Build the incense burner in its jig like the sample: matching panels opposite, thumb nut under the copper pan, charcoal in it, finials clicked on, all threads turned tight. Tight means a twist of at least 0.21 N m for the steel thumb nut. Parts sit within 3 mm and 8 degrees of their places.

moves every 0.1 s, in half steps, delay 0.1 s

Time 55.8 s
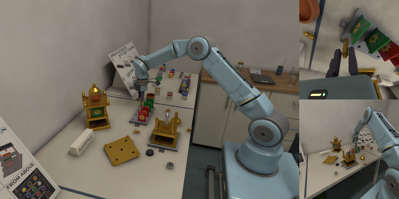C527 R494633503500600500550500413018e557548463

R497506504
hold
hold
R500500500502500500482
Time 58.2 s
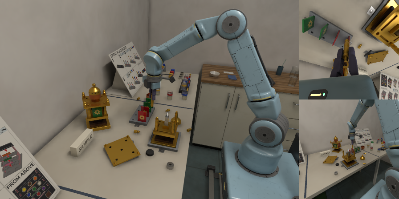C527 R509612464500600501549501413012e575521440

R539512406
R530514425
R519516446498500498500
R510514471
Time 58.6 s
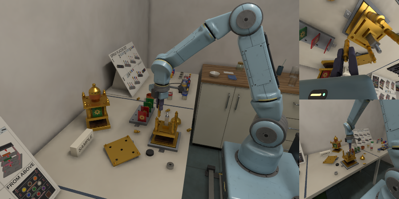C527 R517615445500600501549501413012e580516430

R503508490
R502504498
hold
hold
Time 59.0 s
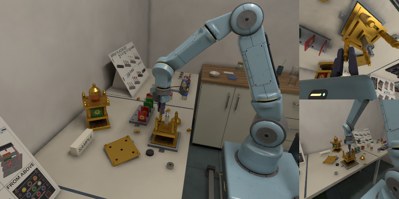C527 R518617443501600500549500413012e580515429

hold
R500500502
R498502502
R498506502
R498508502
R500510500502500502500
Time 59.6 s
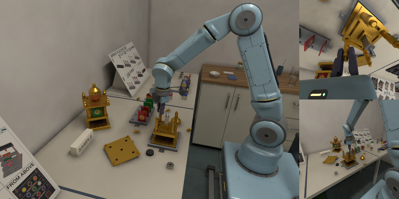C527 R518618443501600500549500413012e580516429

R500512500
R500510500500500500500
R500508500
R500504500
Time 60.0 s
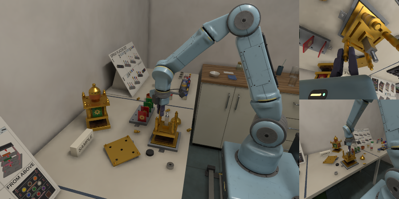C527 R517620443500600501549501413012e579516430

hold
hold
R500500500500500500510
hold
hold
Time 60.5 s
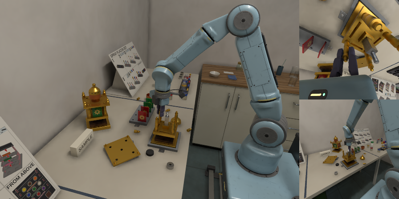C527 R517620443500600501549501413017e578517430

hold
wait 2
R500496498
R502488498
R503468496
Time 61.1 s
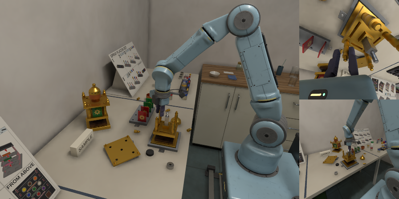C527 R518620443500600501549501413022e578516430

R500450498
R497438504500502500500
R496438514500506500497
R490460533500516500500
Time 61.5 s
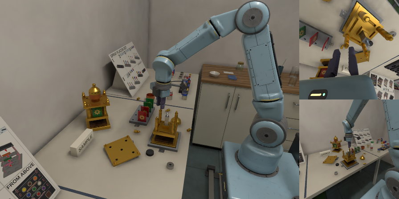C527 R517609443500600501548501412022e583514427

R481490554500526500497
R472522577498536500500
R468538589498544500500
R467546595500546500500
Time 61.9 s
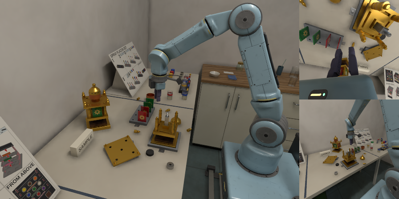C527 R513608457500600500527500404017e581516431

R468546593502546500497
R468544591500546500500
R468546591500544500500
R473542579502538500500
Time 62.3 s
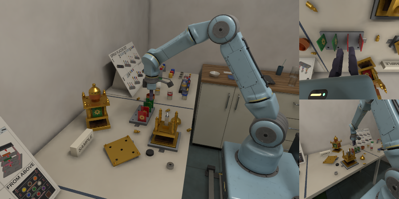C527 R505618477501600500492500400014e569525442

R480534558502528502500
R488524533500516502500
R496516518500508500500
hold
